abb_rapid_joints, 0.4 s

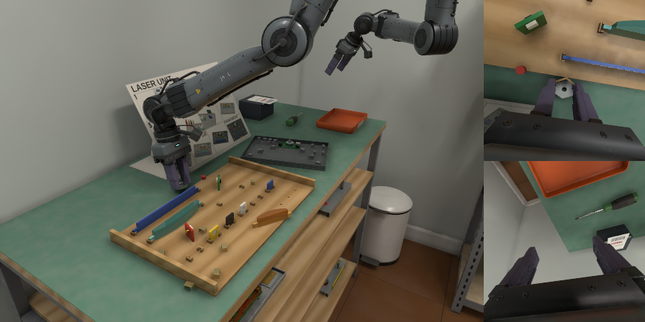R joints -9 -6 41 109 -55 -66 16, 398 -401 203, 48 -1 -88, 1 100 0, 94. L joints 17 12 20 46 -7 -78 -10, 414 444 27, -21 -3 -98, -11 99 0, 32. Torso joints 727. Base. Camera -256 975 499, 58 -69 -44, -76 -64 0
T_ROB_R: MoveAbsJ [-9.2,-6.4,41.2,109.5,-54.9,-65.9,15.5], vmax, fine, tool0;
T_ROB_R: g_MoveTo 94.0;
T_ROB_L: MoveAbsJ [17.1,11.6,19.8,46.5,-7.1,-78.3,-9.6], vmax, fine, tool0;
T_ROB_L: g_MoveTo 32.0;
Set_torso [727.2];
Set_base [0.0,0.0,0.0];

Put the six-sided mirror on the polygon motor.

T_ROB_R: MoveAbsJ [-9.2,-6.4,41.4,109.4,-55.1,-66.0,15.6], vmax, fine, tool0;
T_ROB_L: MoveAbsJ [9.7,6.3,20.5,66.4,-6.9,-89.0,-6.7], vmax, fine, tool0;
T_ROB_L: g_MoveTo 22.1;
Set_base [0.0,-0.1,0.0];
